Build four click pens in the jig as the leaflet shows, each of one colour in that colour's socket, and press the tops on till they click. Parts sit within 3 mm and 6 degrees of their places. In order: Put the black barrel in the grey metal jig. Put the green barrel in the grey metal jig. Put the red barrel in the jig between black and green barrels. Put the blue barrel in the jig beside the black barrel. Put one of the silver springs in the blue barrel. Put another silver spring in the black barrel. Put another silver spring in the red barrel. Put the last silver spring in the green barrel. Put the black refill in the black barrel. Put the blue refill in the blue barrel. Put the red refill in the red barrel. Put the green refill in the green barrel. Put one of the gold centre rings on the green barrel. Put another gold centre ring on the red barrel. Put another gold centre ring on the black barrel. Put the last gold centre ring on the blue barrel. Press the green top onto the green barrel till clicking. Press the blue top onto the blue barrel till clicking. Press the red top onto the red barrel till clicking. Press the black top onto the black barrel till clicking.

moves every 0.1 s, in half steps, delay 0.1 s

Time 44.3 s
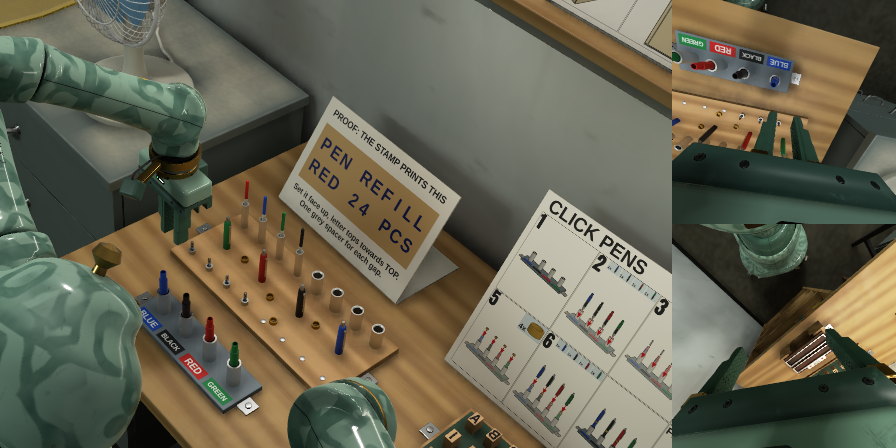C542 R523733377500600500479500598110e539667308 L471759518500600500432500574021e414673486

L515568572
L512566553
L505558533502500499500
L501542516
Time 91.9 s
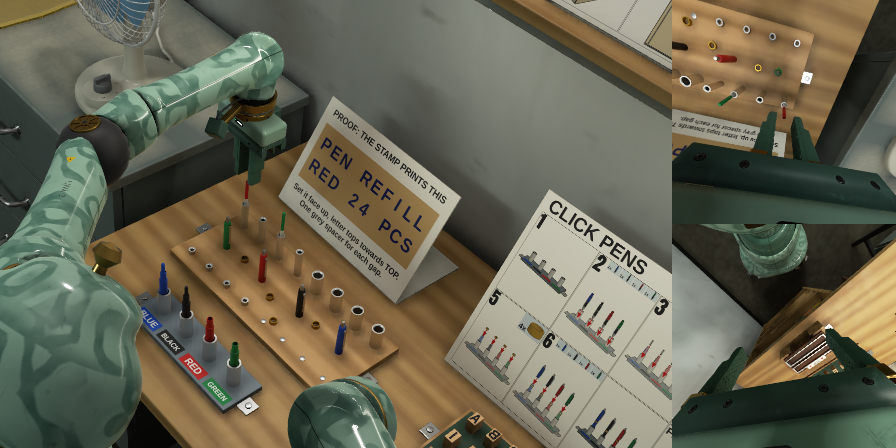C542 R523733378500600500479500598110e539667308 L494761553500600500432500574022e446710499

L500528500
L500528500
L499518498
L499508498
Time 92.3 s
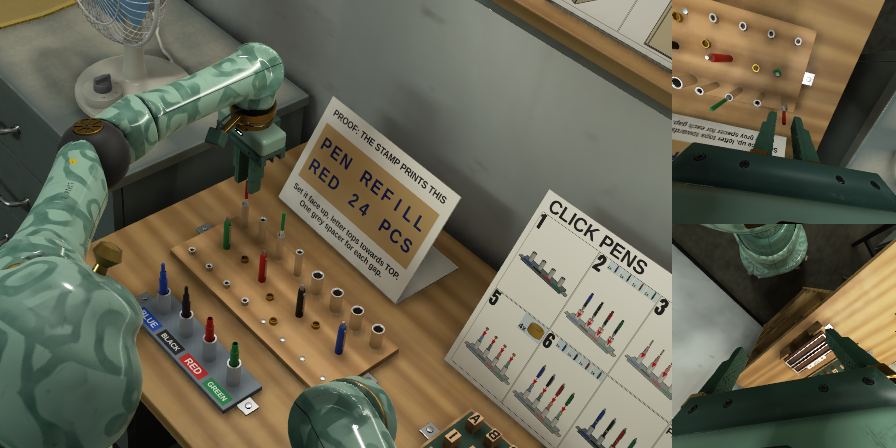C542 R523733378500600500479500598110e539667308 L494766553500600500432500574022e446711498

hold
hold
L499500498499500498478
hold
hold
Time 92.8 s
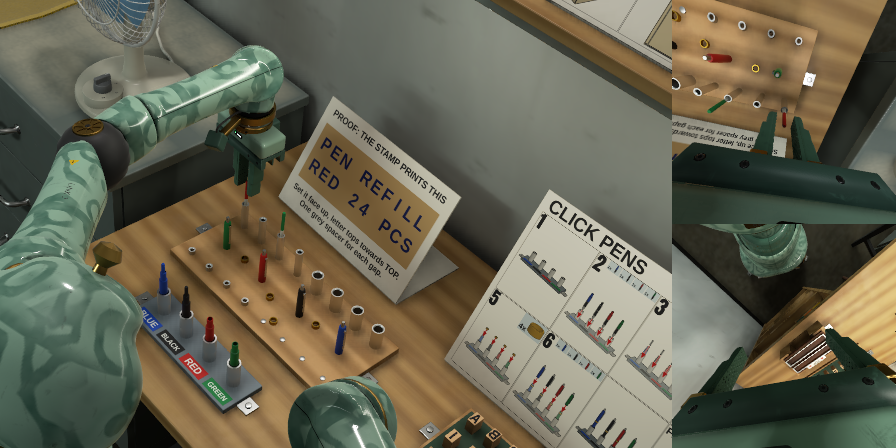C542 R523733378500600500479500598110e539667308 L494767553500600500432500574016e446711498

L500498500
hold
hold
L500480500
L500456500
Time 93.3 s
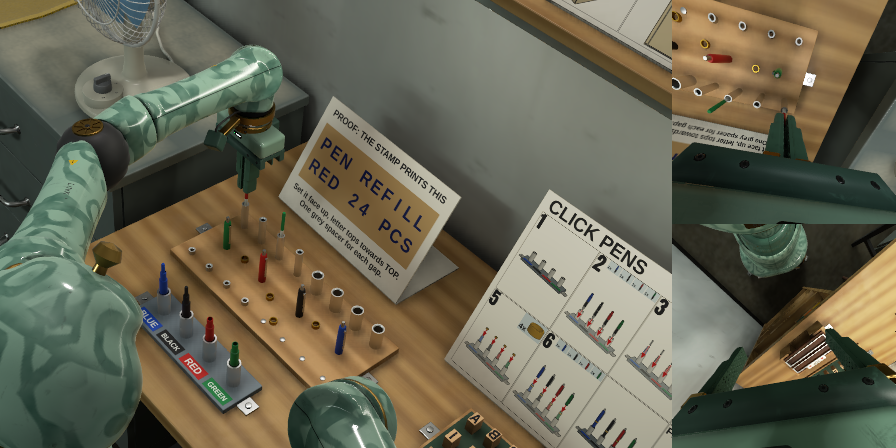C542 R523733378500600500479500598110e539667308 L494766553500600500432500574004e446711498

L500434500
L498422494
L496426466
L492438435501500502500
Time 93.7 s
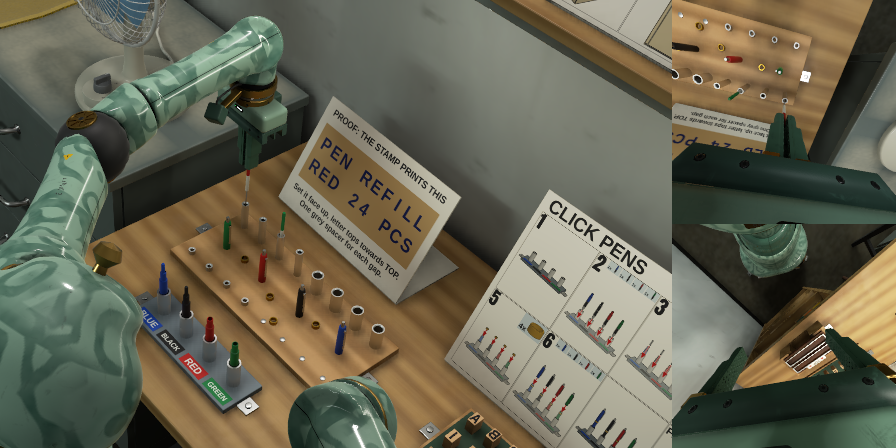C542 R523733378500600500479500598110e539667308 L494752552501600500432501574004e446708499

L486456413
L485470401
L486480395
L488486394e442474486
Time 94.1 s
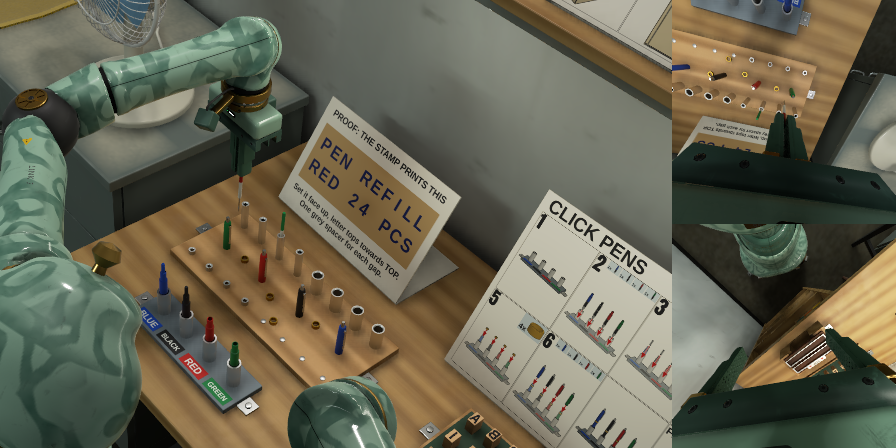C542 R523733378500600500479500598110e539667308 L492743533500600502432499574004e431700498

L488488394e451476485
L489490396e459480487
L488492397
L488492394
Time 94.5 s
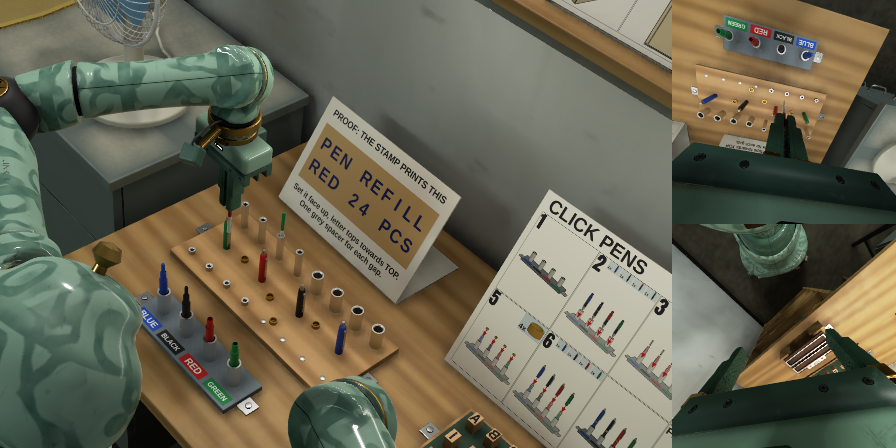C542 R523733378500600500479500598110e539667308 L490740511500600501432499574004e420694495

L488498394
L490502400
L491508416
L492514435
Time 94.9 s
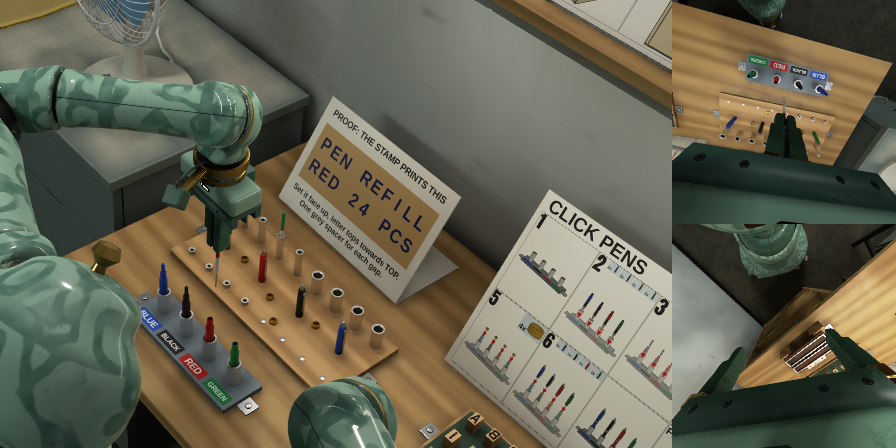C542 R523733377500600500479500598110e539667308 L487740492500600501432499574004e415690492

L495518465
L498518487
L501512497e501510502
hold
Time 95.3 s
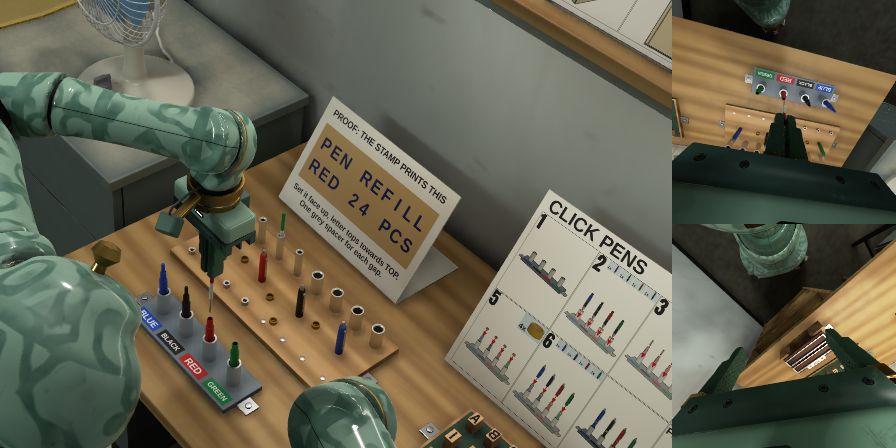C542 R523733378500600500479500598110e539667308 L486744483500600500432500574004e415690492

hold
hold
hold
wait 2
L497518499
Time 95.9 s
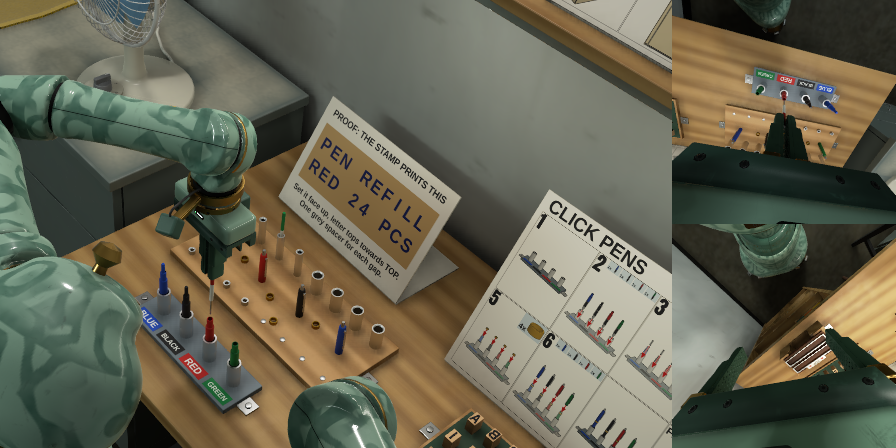C542 R523733378500600500479500598110e539667308 L487744483500600500432500574004e415691492

L497536499
L497538499
L499528498
L499518498
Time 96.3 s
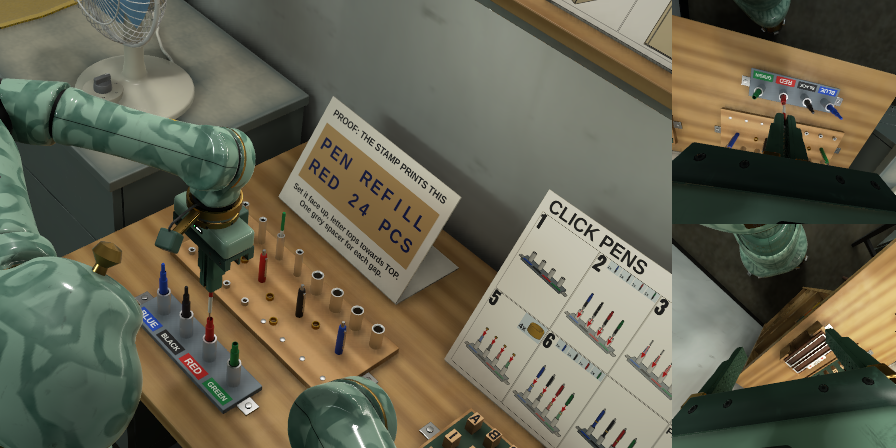C542 R523733378500600500479500598110e539667308 L486751483500600500432500574004e415691492

L499512498
L500508500
L500506500
L500506500
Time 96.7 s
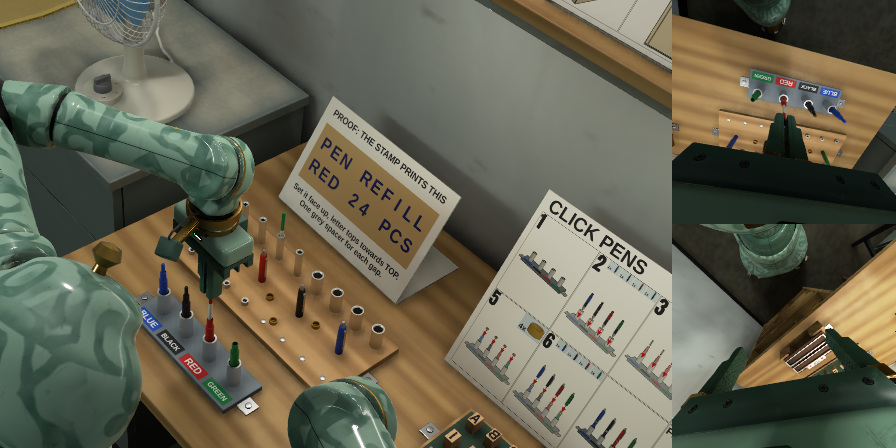C542 R523733378500600500479500598110e539667308 L486754483500600500432500574004e415692492

L500506500
hold
L499500498
hold
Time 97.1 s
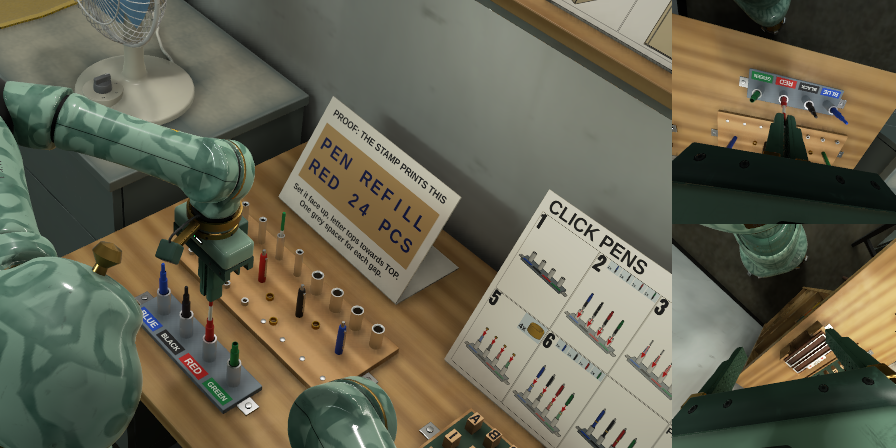C542 R523733378500600500479500598110e539667308 L486755483500600500432500574004e415692492

hold
L500514500
L500530500
L500536500
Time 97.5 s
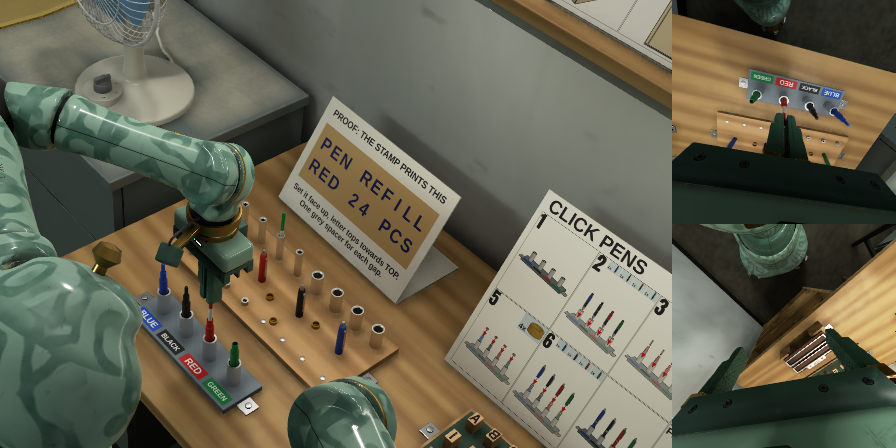C542 R523733377500600500479500598110e539667308 L486757483500600500432500574004e415692492

L500536500
L500532500
L500524500
L499516498
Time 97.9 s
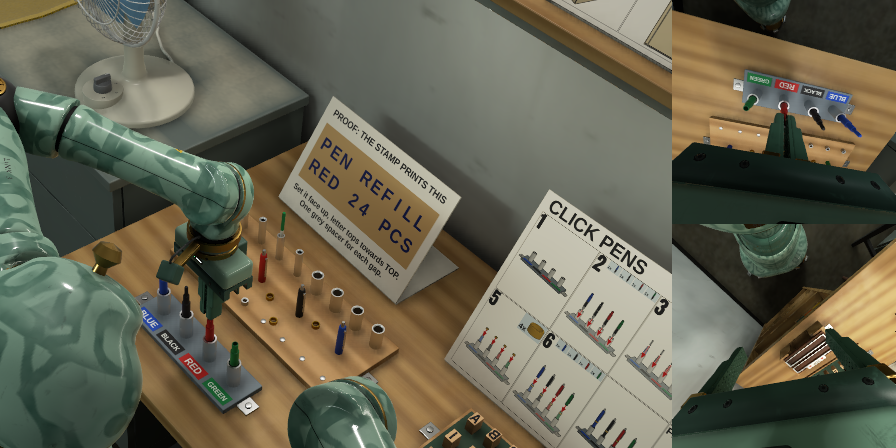C542 R523733378500600500479500598110e539667308 L487764483500600500432500574004e417693493

L499510498500500500518
hold
L500500500
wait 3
L500486500
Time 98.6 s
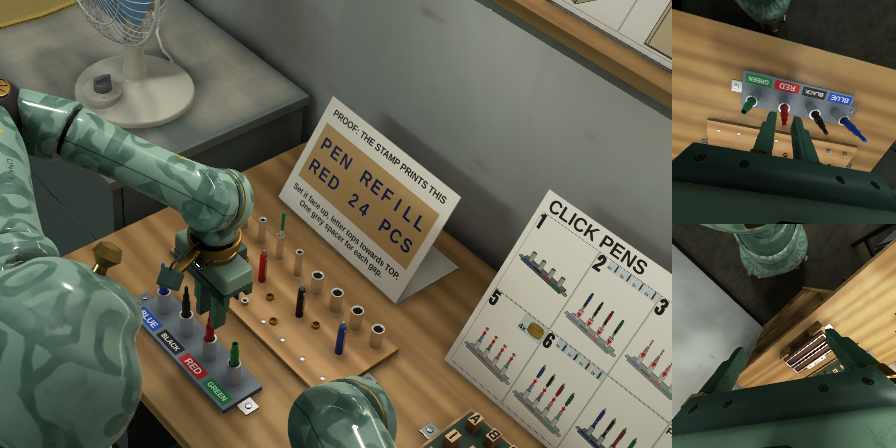C542 R523733378500600500479500598110e539667308 L487766483500600500432500574022e417693494

L500470500e489500498
L501448504e488498496
L505434514e493496497
L515430536500500500500
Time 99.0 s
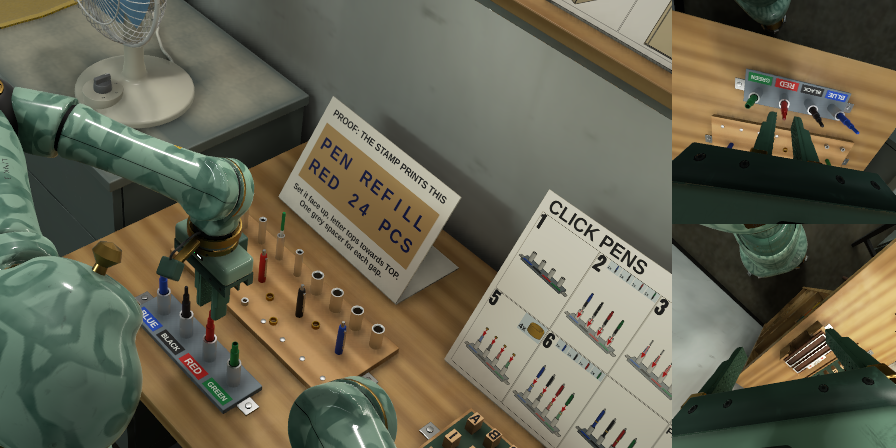C542 R523733378500600500479500598110e539667308 L487760484500600500432500574022e416693493

L526434560
L534454578
L538476590
L539496592
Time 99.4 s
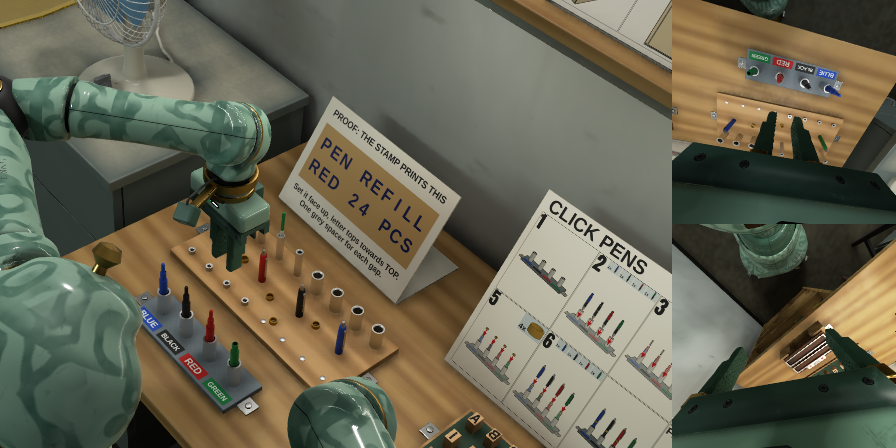C542 R523733377500600500479500598110e539667308 L492747495500600500432500574022e419694494

L540508594
L540516594
L540524594
L538534590
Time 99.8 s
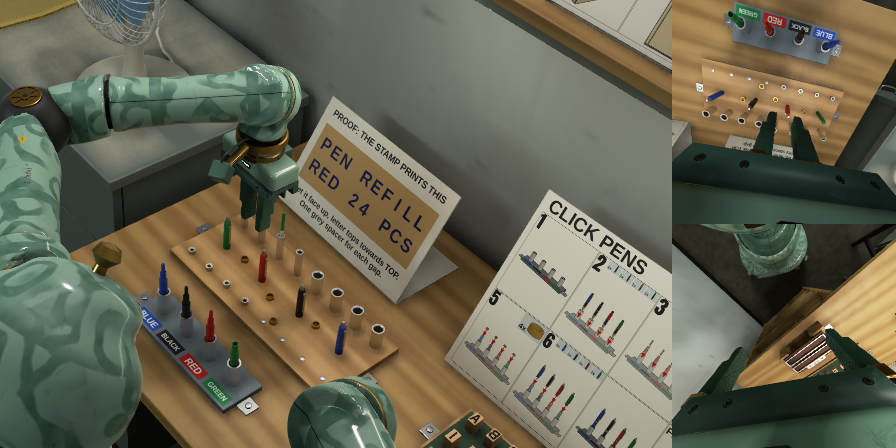C542 R523733378500600500479500598110e539667308 L500748515500600499432501574022e430700498

L537538586
L530538569
L521536549
L511532526
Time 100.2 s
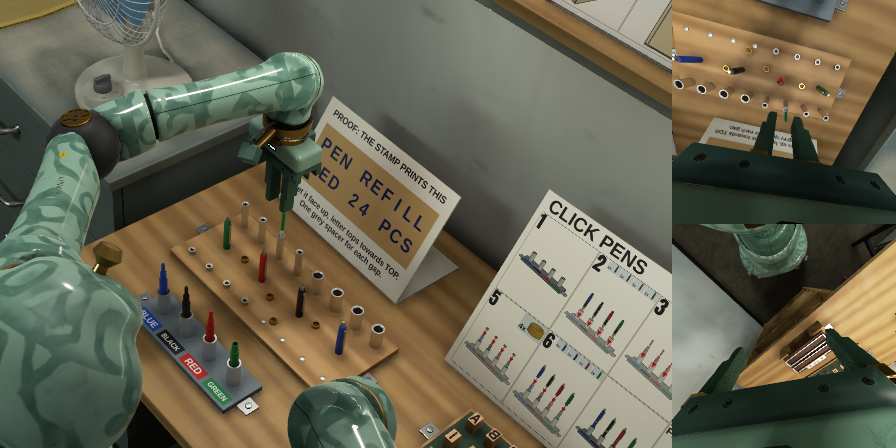C542 R523733378500600500479500598110e539667308 L508755533500600499432501574022e445708499

L503524508
L498512501
hold
hold
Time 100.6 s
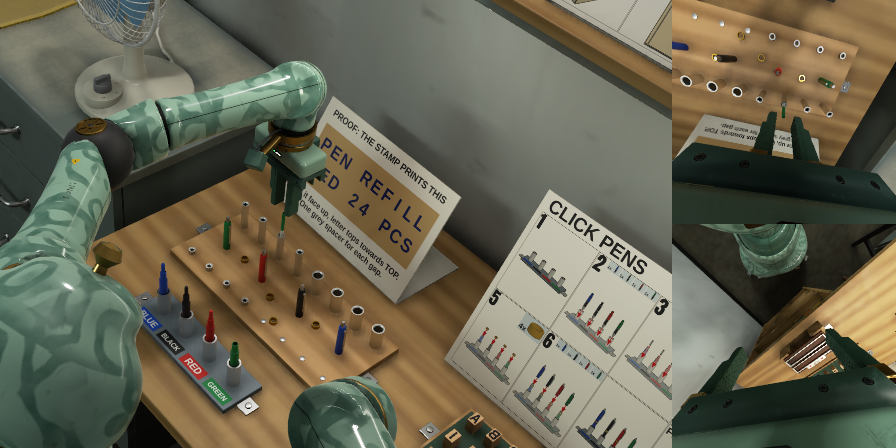C542 R523733378500600500479500598110e539667308 L509760536500600500432500574022e447711498

hold
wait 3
L500516500
L502530499
L501530497
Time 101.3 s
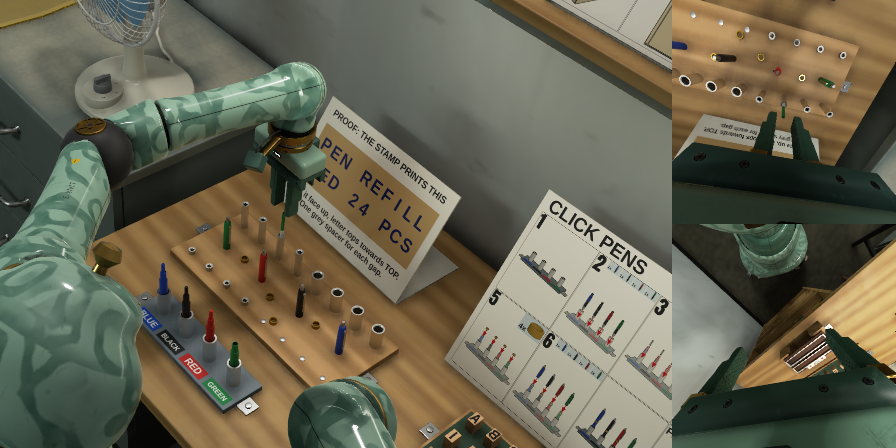C542 R523733378500600500479500598110e539667308 L509761537500600500432500574022e447711498

L499520498
hold
hold
hold
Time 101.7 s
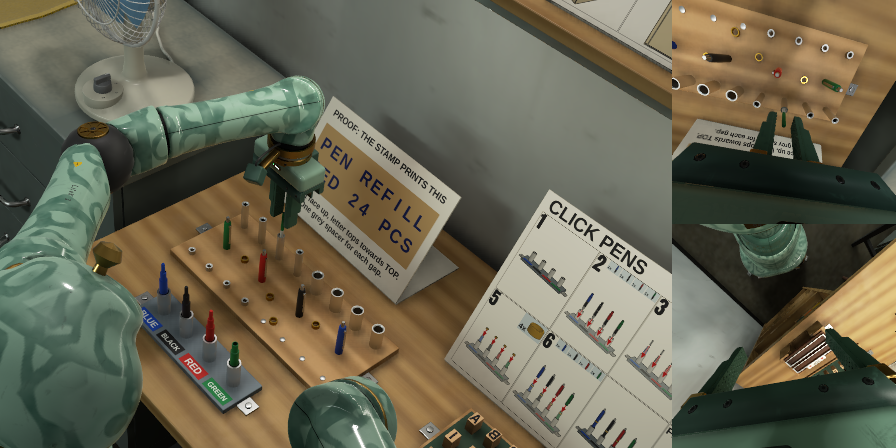C542 R523733378500600500479500598110e539667308 L509767536500600500432500574022e447712498

L500500500500500500478
hold
hold
hold
L499498498
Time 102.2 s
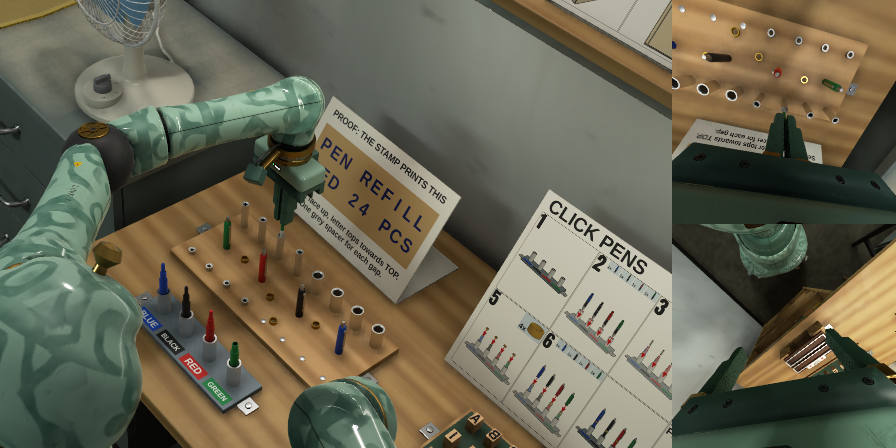C542 R523733378500600500479500598110e539667308 L509767536500600500432500574004e448712498

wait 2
L500480500
L500458500
L499434498
L498422494
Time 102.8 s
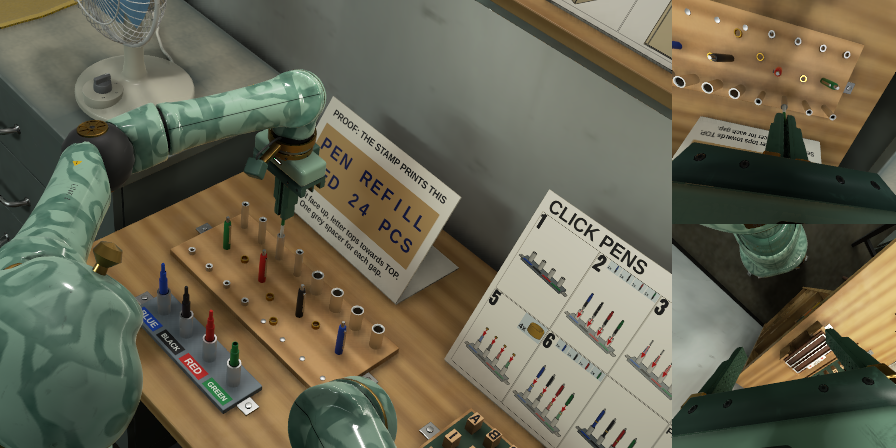C542 R523733378500600500479500598110e539667308 L509762536500600500432500574004e448711498

L492422464
L485436428
L478452404
L475468393
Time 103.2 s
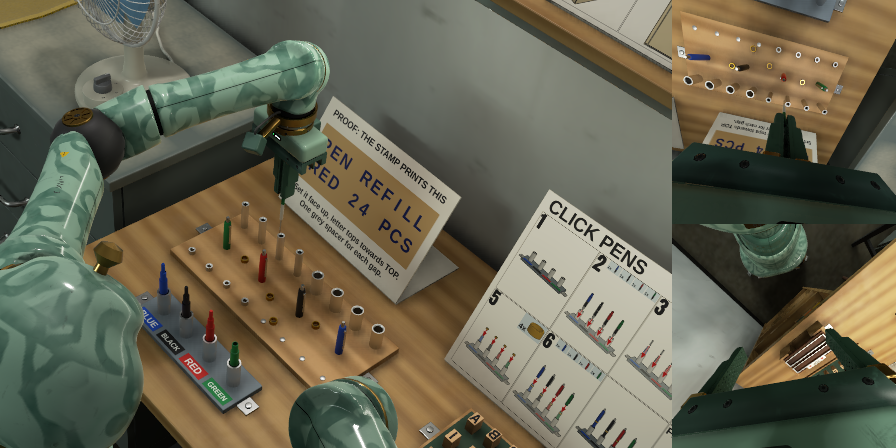C542 R523733378500600500479500598110e539667308 L508747529500600501432500574004e443706499

L476480390
L476486390
L475488386
L475490386
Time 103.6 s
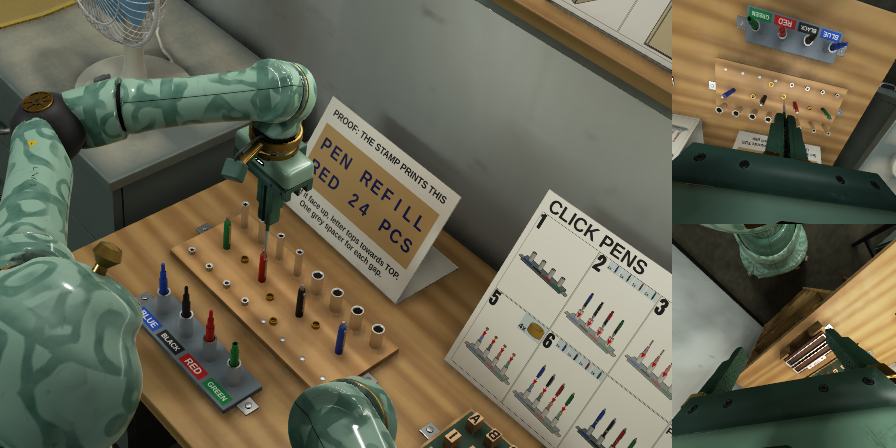C542 R523733378500600500479500598110e539667308 L503741506500600501432499574004e432701498

L475494386
L477500389
L480508407
L486514430
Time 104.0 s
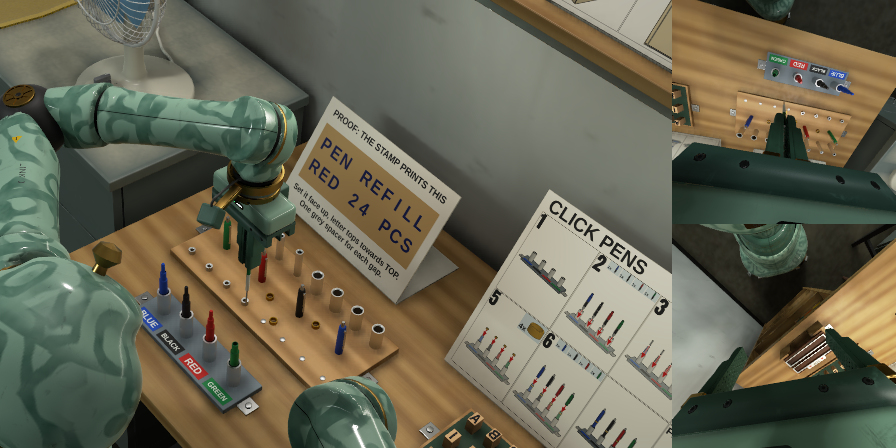C542 R523733378500600500479500598110e539667308 L498740482500600501432499574004e428698497

L492520460
L497520485
L499512498
hold
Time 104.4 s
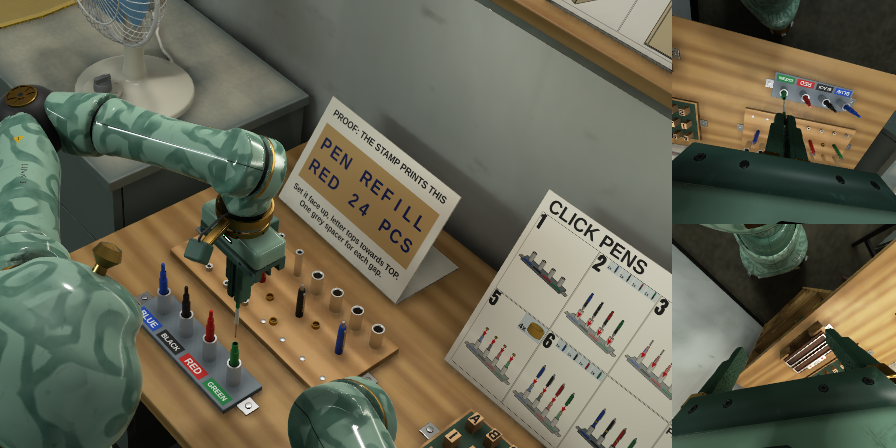C542 R523733378500600500479500598110e539667308 L496743473500600500432500574004e429699497

L500498500502500499500
hold
hold
hold
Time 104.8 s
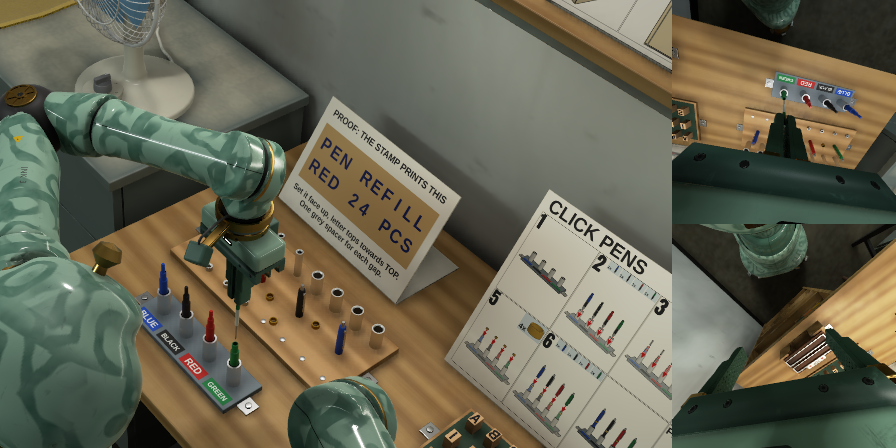C542 R523733378500600500479500598110e539667308 L496744473500600500432500574004e428698497

hold
L499520498
L497538499e494506502
L497538499
L499528498
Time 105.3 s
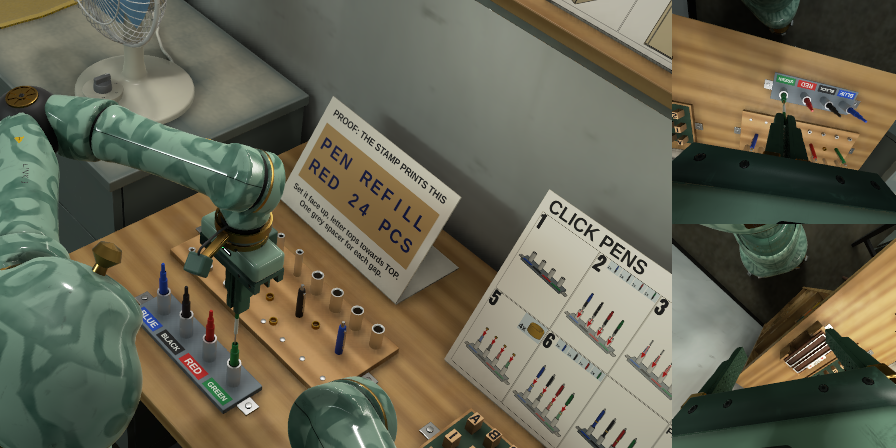C542 R523733378500600500479500598110e539667308 L496749473500600500432500574004e428699497

L499520498
L500512500
L500508500
L499506498
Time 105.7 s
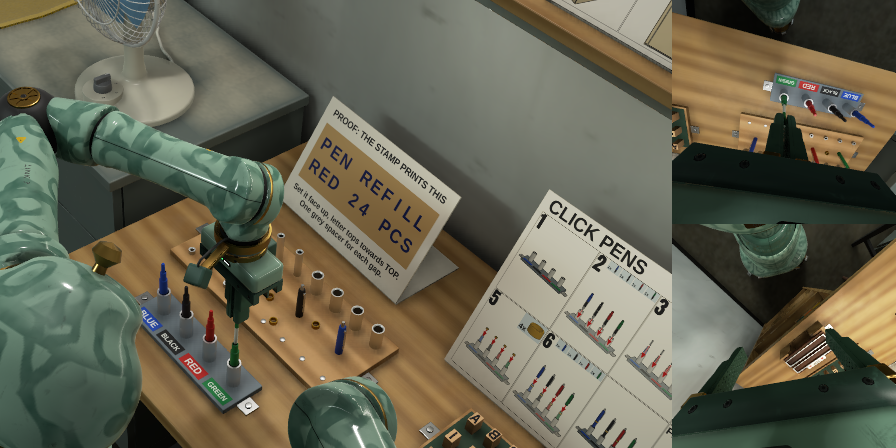C542 R523733378500600500479500598110e539667308 L496753473500600500432500574004e428699497

L499506498
L500506500
hold
hold
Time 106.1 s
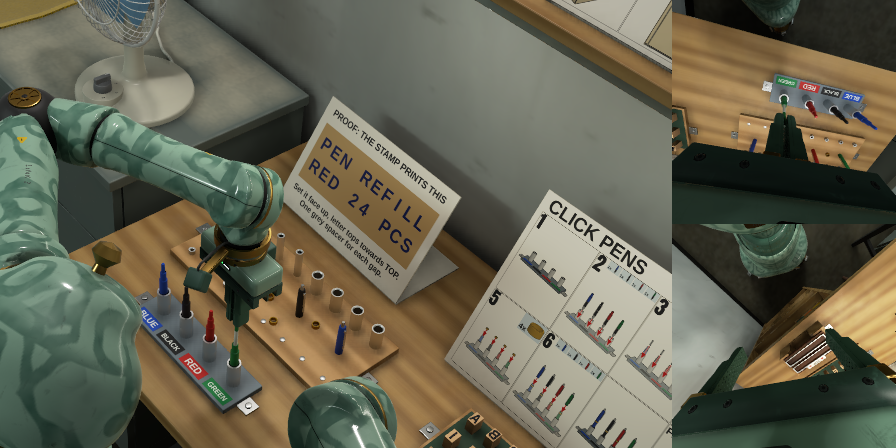C542 R523733378500600500479500598110e539667308 L496755473500600500432500574004e428700497

hold
L499514498
L499528498
L500536500
L500536500
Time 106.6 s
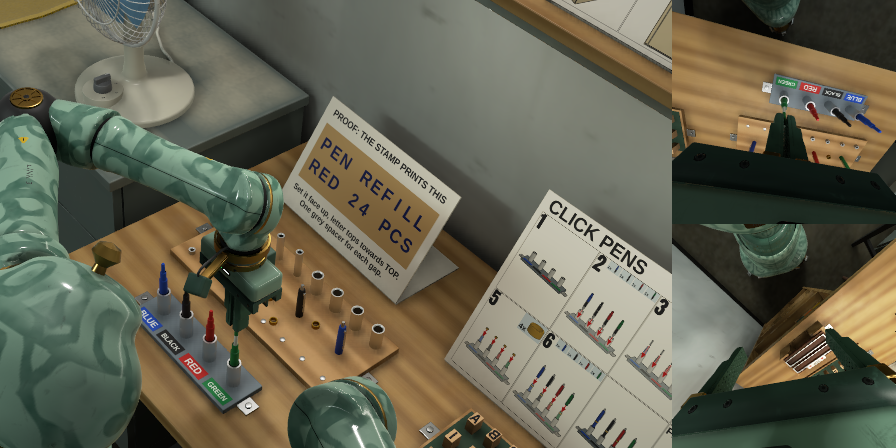C542 R523733378500600500479500598110e539667308 L496758473500600500432500574004e428700497

L499532498
L497524499
L498516501
L500510500500500500518
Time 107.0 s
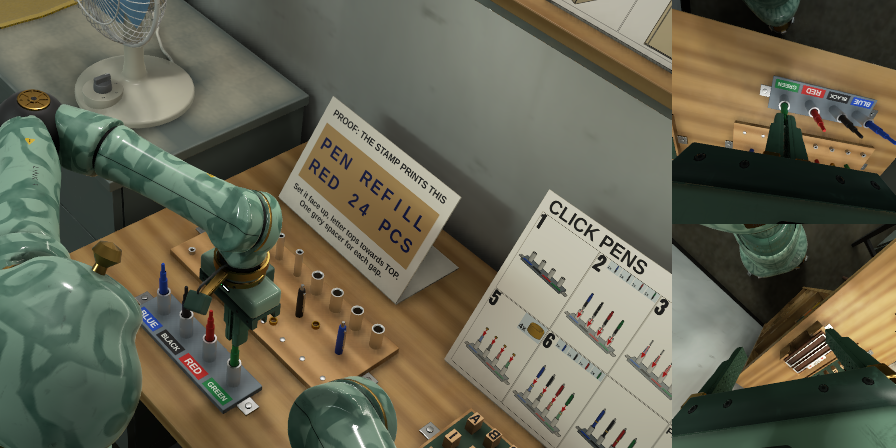C542 R523733378500600500479500598110e539667308 L496765473500600500432500574004e428701497

hold
hold
hold
hold
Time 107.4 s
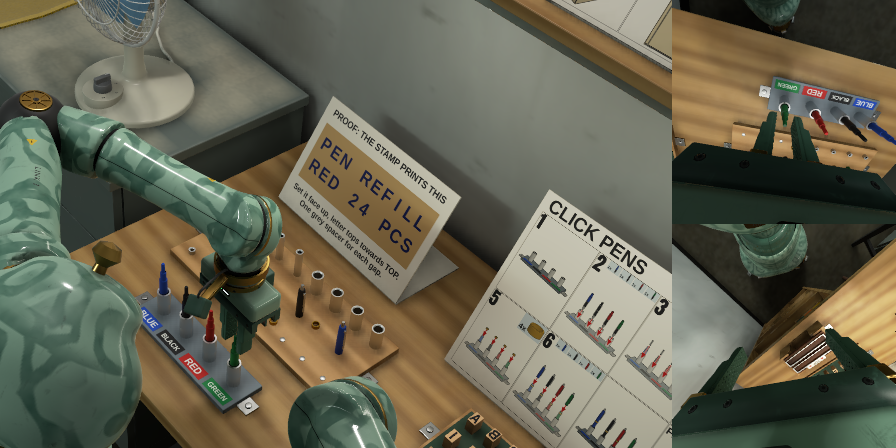C542 R523733378500600500479500598110e539667308 L496766473500600500432500574022e429701497

hold
L500486500
L501472502500502500500
L515462514500516500500
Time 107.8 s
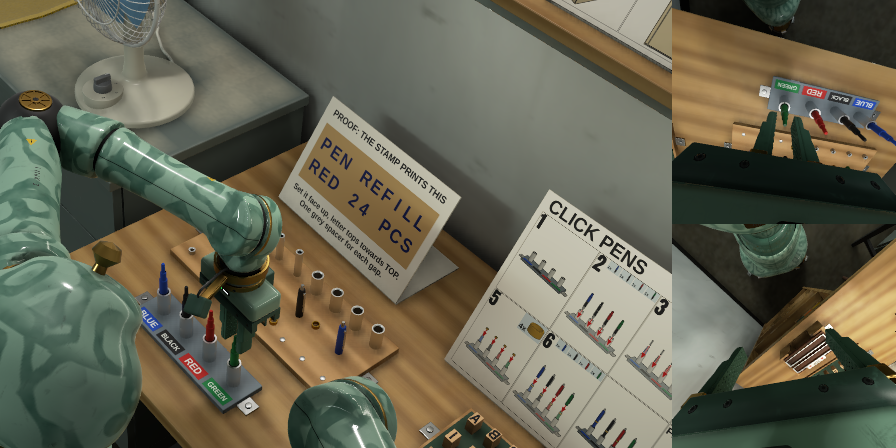C542 R523733378500600500479500598110e539667308 L496766473500600500432500574022e429701497

L531458532500530500500
L548458549500536500500
L560464559500538500500
L566472564500538500500
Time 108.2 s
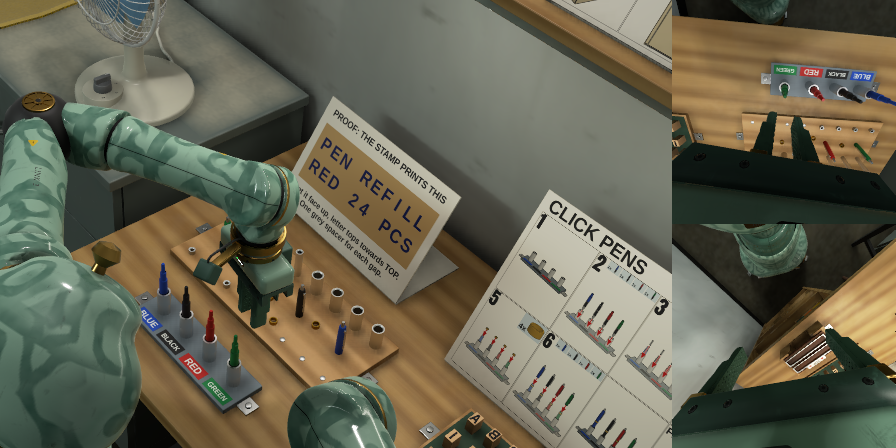C542 R523733378500600500479500598110e539667308 L502757479500600500447500585022e432702498

L568482567500536500500
L568498567500536500500
L565520562500538500500
L551550550502538499500
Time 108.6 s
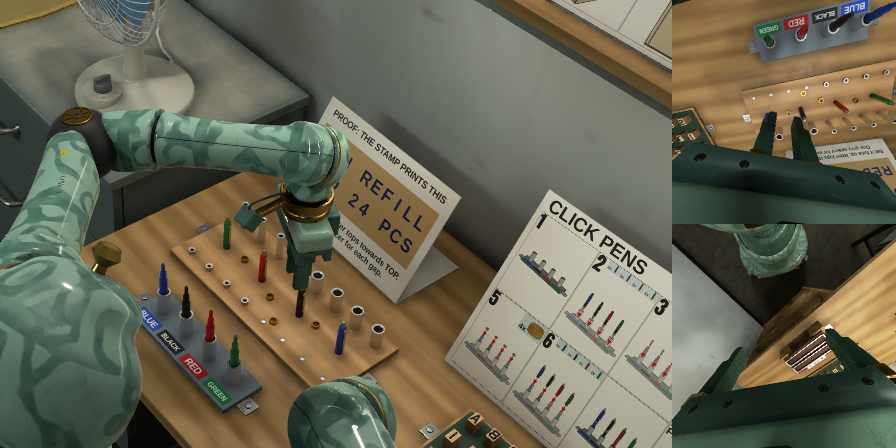C542 R523733378500600500479500598110e539667308 L517753494500600499472501596022e445708499

L533576533502534499500
L514588517502522499500
L503590505
L500582500
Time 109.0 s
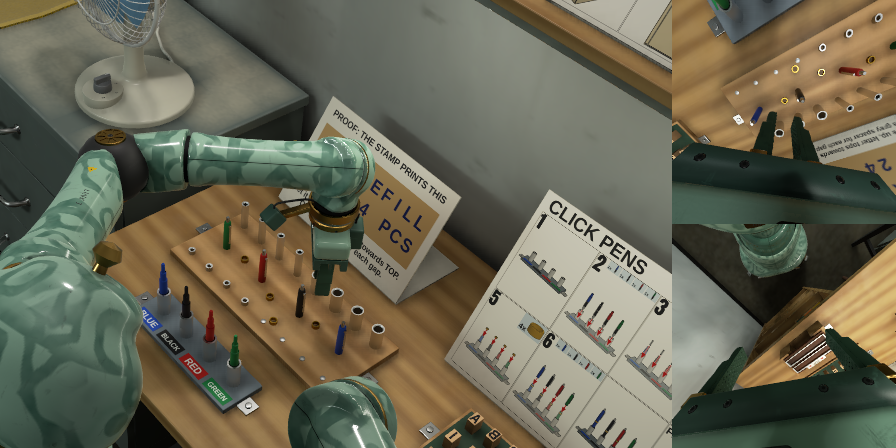C542 R523733378500600500479500598110e539667308 L525767501499600498495502600022e453715498

L499568498e501514497
L499546498
L500526500
L499510498
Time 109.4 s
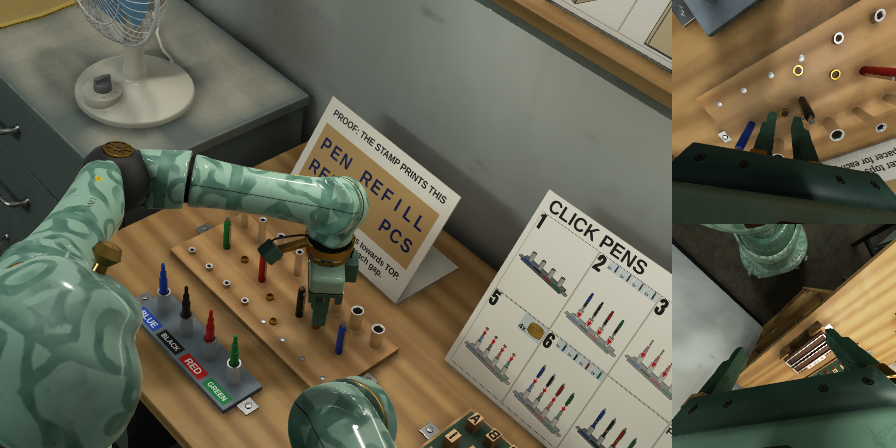C542 R523733378500600500479500598110e539667308 L525782502500600499496501600022e453718497

L497502499
hold
hold
hold
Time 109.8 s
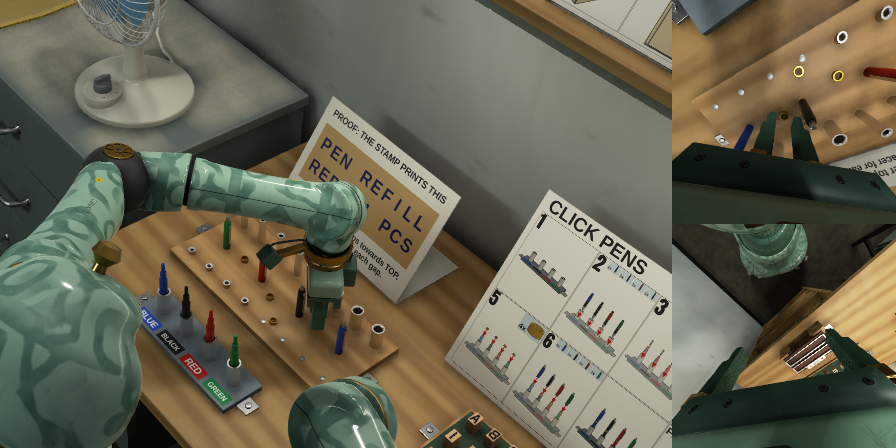C542 R523733378500600500479500598110e539667308 L525784502500600499496501600022e453719497

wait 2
L499510498
L499518498
L499518498
L500512500
